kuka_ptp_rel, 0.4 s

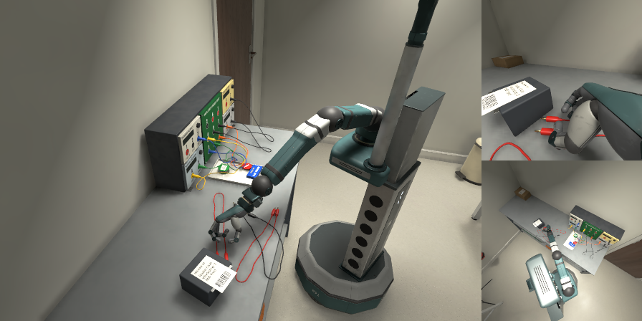R joints -83 67 57 1 59, 125 831 43, -45 54 -71, 77 64 0, 11, tips 17 28 107, 17 66 108, 7 44 75. Torso joints 620. Base. Camera -386 1242 857, 59 -56 -58, -69 -72 0

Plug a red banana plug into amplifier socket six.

PTP_REL {A1 -0.29, A2 4.05, A3 -2.83, A4 -1.22, A5 0.17}
GRIP(11.5)
